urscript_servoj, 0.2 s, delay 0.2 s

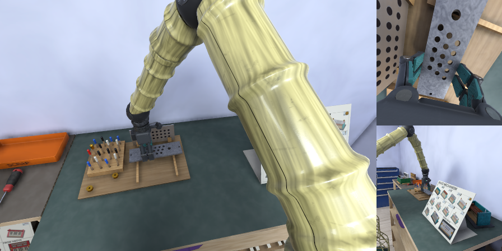R joints 128 -14 27 95 -23 -35 129, 701 131 61, 1 -1 -100, -99 -14 0, 75. Torso joints 687. Base. Head -5 41. Camera 134 -7 694, 75 -7 -65, -9 -100 0
servoj([2.2380, -0.2505, 0.4684, 1.6651, -0.4086, -0.6044, 2.2580])
rq_move(84)
set_torso([0.687])
set_base([0.000, 0.000, 0.0000])
set_head([-0.0908, 0.7122])

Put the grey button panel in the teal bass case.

servoj([2.2582, -0.0823, 0.4815, 1.7180, -0.5404, -0.6603, 1.9844])
rq_move(119)
set_base([0.000, 0.000, 0.0003])
